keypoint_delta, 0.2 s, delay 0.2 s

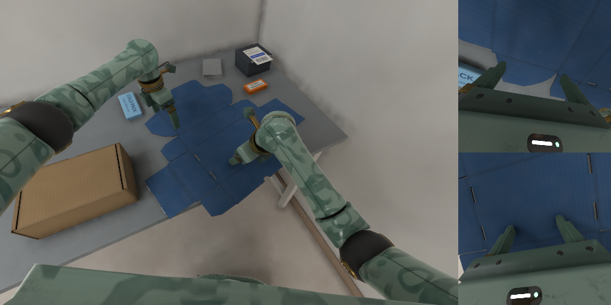R 46 527 355, -28 90 34, 76 0 65, 84. L -216 500 489, 5 100 -4, 72 -6 -69, 110. Base. Camera 545, 0 83 56, 100 0 0

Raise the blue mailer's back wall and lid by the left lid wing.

R538510506497500496504500501 L499515500 B500500501
